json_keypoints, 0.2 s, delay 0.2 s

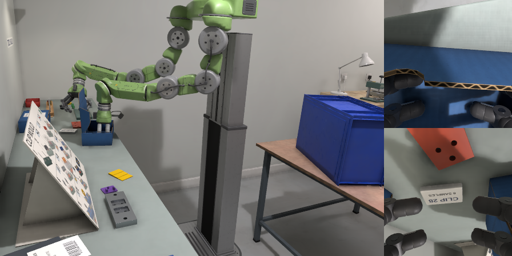R 608 -299 89, 20 52 -83, -92 39 2, 46, tips 19 -31 130, 18 31 131, -18 31 131, -18 -30 130. L 498 -81 1, 7 0 -100, 15 99 1, 46, tips 18 31 130, 18 -30 129, -18 -31 131, -18 31 130. Base. Camera 683 1350 505, -40 -87 -29, -92 40 5
{"right": {"points": [583.4, -362.1, 188.0, 638.2, -312.4, 87.9, 577.4, -286.3, 89.5], "thumb": [18.7, -31.1, 130.2], "index": [18.4, 31.0, 130.5], "middle": [-18.4, 31.4, 130.6], "ring": [-18.4, -30.4, 130.1]}, "left": {"points": [489.7, -81.3, 120.3, 502.9, -49.0, 0.9, 492.8, -113.9, 0.3], "thumb": [18.4, 31.4, 129.7], "index": [18.4, -30.3, 128.8], "middle": [-18.4, -31.4, 130.5], "ring": [-18.4, 31.1, 130.5]}, "base": [0.0, 0.0, 0.000]}

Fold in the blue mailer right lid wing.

{"right": {"points": [586.5, -327.1, 179.7, 639.6, -267.9, 83.9, 576.5, -248.3, 83.8], "thumb": [18.7, -30.5, 130.5], "index": [18.4, 30.5, 130.6], "middle": [-18.4, 31.1, 130.6], "ring": [-18.4, -30.6, 130.1]}, "left": {"points": [489.5, -79.6, 112.7, 502.5, -47.2, -6.8, 492.2, -112.5, -7.3], "thumb": [18.4, 31.3, 131.2], "index": [18.4, -31.3, 131.3], "middle": [-18.4, -32.0, 130.4], "ring": [-18.4, 31.4, 130.5]}}
